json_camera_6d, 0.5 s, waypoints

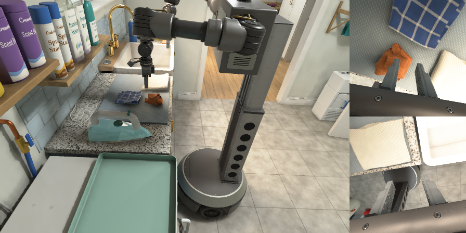R -45 -477 1370, -5 89 46, 0 -46 89, 50. L -163 -183 1161, -7 79 60, -17 -61 78, 30. Base. Camera 681, 5 -79 -61
{"right": {"position": [-0.045, -0.477, 1.370], "rotation": [-0.998, -0.051, -0.021, 0.005, -0.460, 0.888], "gripper": 0.050}, "left": {"position": [-0.163, -0.183, 1.161], "rotation": [-0.984, 0.043, -0.176, -0.165, -0.606, 0.778], "gripper": 0.030}, "base": [0.000, 0.000, 0.000]}

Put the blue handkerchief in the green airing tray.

{"right": {"position": [-0.045, -0.477, 1.370], "rotation": [-0.999, -0.050, -0.021, 0.005, -0.460, 0.888], "gripper": 0.050}, "left": {"position": [-0.292, -0.168, 1.093], "rotation": [-0.987, -0.134, -0.087, 0.012, -0.604, 0.797], "gripper": 0.046}, "base": [0.000, 0.000, 0.000]}
